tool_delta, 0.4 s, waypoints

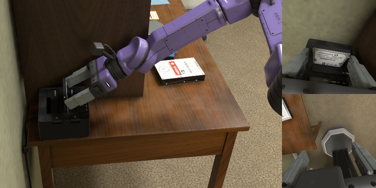R 447 475 1054, 0 100 0, 99 0 17, 94. L -142 674 861, -85 51 -14, -16 0 99, 82. Camera 782, 4 61 79, 100 -6 0

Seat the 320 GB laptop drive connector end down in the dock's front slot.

R500500500 L533501469500500500512
